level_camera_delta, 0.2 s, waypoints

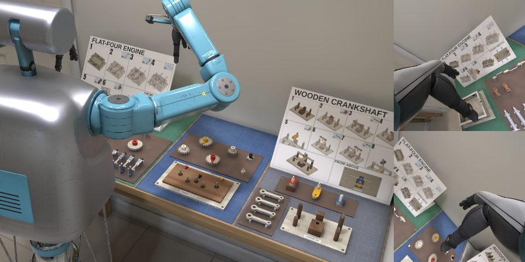R -32 667 1395, 0 100 0, 27 0 96, 96, tips 15 -12 123, 21 106 124, 4 106 125. L -436 751 1449, 0 100 0, -27 0 -96, 96, tips 15 12 123, 21 -106 124, 4 -106 125. Base. Camera 1067, 2 58 82, 100 -3 0

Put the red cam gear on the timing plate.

R502500499500500500500 L501499499500500500500 B502526500
